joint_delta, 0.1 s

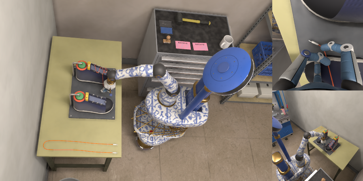R joints -9 26 -11 99 4 51 20, 542 -4 41, 7 -4 -100, 92 -38 8, 24, tips 0 25 107, 16 9 133, -15 8 133. Torso joints 402. Base. Camera 627 930 1962, -14 -44 -89, -99 -2 17

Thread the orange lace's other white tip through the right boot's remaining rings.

R500500500500500500500502t500503495i500501500m500500500 B500500500
